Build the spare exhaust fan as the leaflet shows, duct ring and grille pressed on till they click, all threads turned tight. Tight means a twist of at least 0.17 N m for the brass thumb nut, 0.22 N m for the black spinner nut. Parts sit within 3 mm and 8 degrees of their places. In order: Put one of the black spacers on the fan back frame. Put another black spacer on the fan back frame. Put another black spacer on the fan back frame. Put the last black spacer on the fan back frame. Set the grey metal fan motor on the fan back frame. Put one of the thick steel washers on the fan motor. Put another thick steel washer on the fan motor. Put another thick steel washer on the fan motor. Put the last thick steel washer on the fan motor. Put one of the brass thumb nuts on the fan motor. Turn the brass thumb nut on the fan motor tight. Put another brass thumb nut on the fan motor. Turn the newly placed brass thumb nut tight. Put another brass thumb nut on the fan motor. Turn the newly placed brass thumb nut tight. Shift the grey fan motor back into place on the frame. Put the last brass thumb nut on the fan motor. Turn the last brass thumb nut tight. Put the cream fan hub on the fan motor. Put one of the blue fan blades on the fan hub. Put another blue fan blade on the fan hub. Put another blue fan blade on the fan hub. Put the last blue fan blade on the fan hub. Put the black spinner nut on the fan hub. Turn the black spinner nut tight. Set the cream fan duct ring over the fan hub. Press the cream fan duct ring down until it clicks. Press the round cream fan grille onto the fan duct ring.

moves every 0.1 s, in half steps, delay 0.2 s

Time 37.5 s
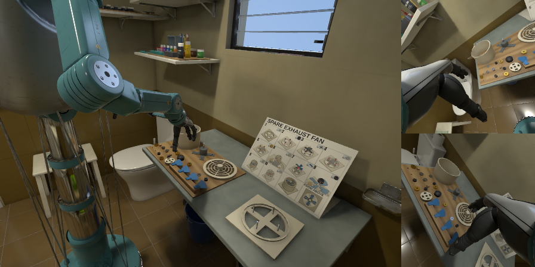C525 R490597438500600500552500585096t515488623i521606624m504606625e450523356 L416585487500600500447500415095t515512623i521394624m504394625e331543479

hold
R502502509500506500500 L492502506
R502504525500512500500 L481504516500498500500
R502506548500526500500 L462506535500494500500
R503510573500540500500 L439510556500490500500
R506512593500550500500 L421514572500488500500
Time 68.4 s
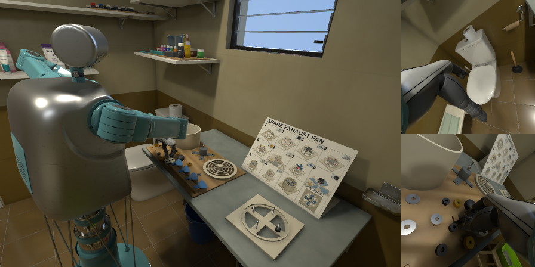C525 R466650499500600500597500475001t515538625i524554626m507555625e482585448 L369617558500600500472500404095t515512623i521394624m504394625e301534512

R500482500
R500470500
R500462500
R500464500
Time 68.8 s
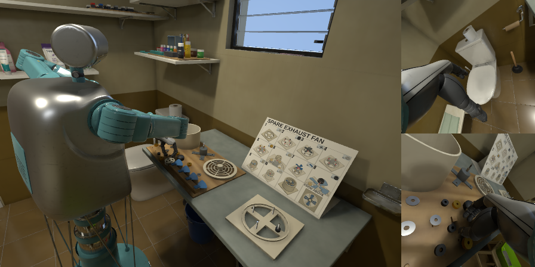C525 R466647499500600500597500475026t515527624i524568625m507568625e483584448 L369616558500600500472500404095t515512623i521394624m504394625e301534512

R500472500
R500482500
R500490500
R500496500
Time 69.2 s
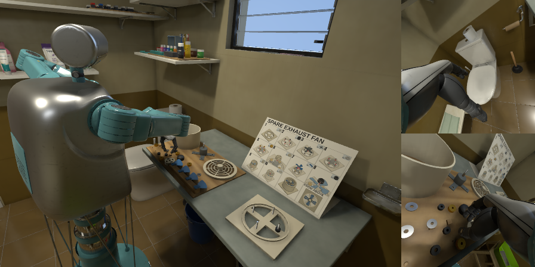C525 R466640499500600500597500475027t515526624i523568625m507568625e484581449 L369616558500600500472500404095t515512623i521394624m504394625e301534512

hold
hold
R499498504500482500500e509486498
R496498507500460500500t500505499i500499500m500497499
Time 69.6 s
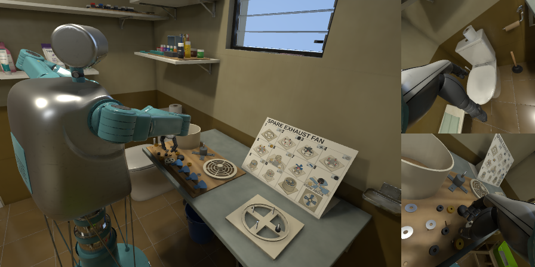C525 R466639499500600500597500475027t515526624i523568625m507568625e484581449 L369616558500600500472500404095t515512623i521394624m504394625e301534512

R493498511500440500500t500502500m500498500
R490498514500428500500t500503500i500500501m500499500
R490498514502422501500t501509498i500497499m499496499e538470483
R488498513502420501500t500499500i501500500m499500500e541466480
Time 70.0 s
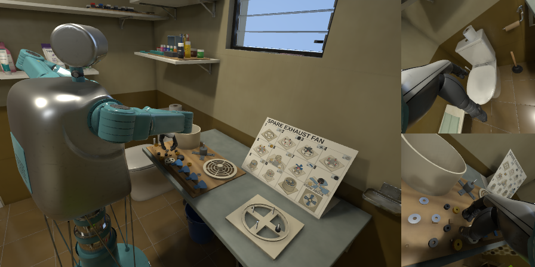C525 R465639501500600500600500508023t515529624i523567625m507566625e487578448 L369616558500600500472500404095t515512623i521394624m504394625e301534512

R488500513500420500500t500504499i500497499m500497499e540470475
R490500514500424500500t499495502i500500501m500501501e538474473
R493502512499434502500t500501500m500499500e534478474
R494500509499448502500t501508498i499497499m500496499
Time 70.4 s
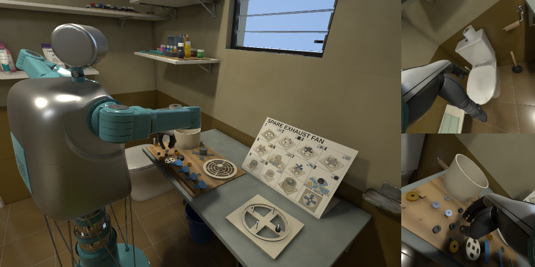C525 R462639504501600500579500561017t515532623i524565625m506564624e495572444 L369616558500600500472500404095t515512623i521394624m504394625e301534512

R497500505500470500500t500498500i500499500m500501500
R499500502
Rm500503501
Ri500501500
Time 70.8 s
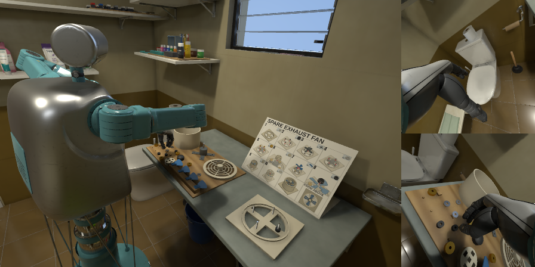C525 R461639505501600500556500583015t515533623i523564625m506563624e501568440 L369616558500600500472500404095t515512623i521394624m504394625e301534512

hold
R500508500
R500522500
R500534500
R502540501
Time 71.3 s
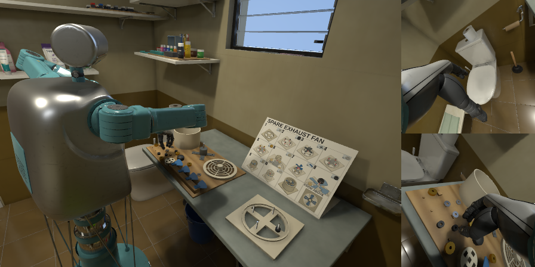C525 R461639505500600500557500582021t515529624i524565625m506565625e501568439 L369616558500600500472500404095t515512623i521394624m504394625e301534512

R500542500t500504500i500496500m500495500
R500536500
R501524498t500504500i500496500m500495500e496512501
R501516498499500502500t500503500i500495500m500496500e500502500
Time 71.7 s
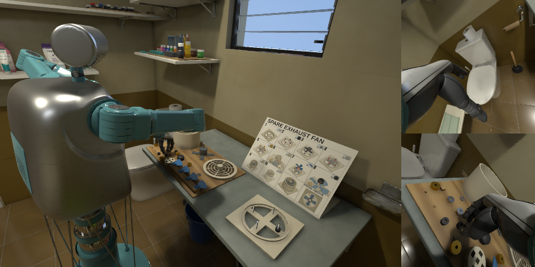C525 R461647505500600500557500582020t515530624i524565625m506564625e499574439 L369616558500600500472500404095t515512623i521394624m504394625e301534512

R499514496t500503500m500497501
Rt500503500i500495500
Rt500499500i500495500m500501502
Rt500502499i500499499m500502501
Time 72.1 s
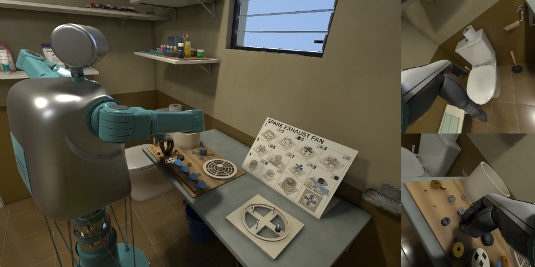C525 R462649506501600501557499582010t515534624i524559625m506558624e499574440 L369617558500600500472500404095t515512623i521394624m504394625e301534512

Rt501506498i499498499m500499500
R498510493t501507498i499499499m500499500
R498496493
R502478492499502502500t500503499
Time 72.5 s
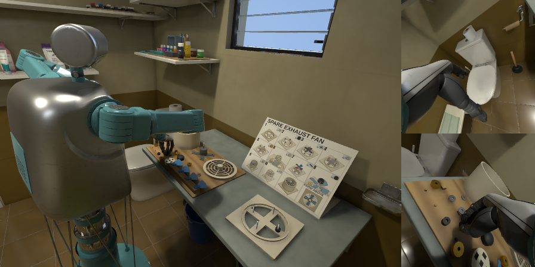C525 R462649506501600501556499583008t515535624i524557625m506559623e499574440 L369617558500600500472500404095t515512623i521394624m504394625e301534512

R525458478500508500500t500502499i500498499
R549452457500514500500t500502500i500498499e543464462
R573464435499520502500t500503500m500499500e556468438
R590478420499524502500t499498502i501498501m500498501e559480420
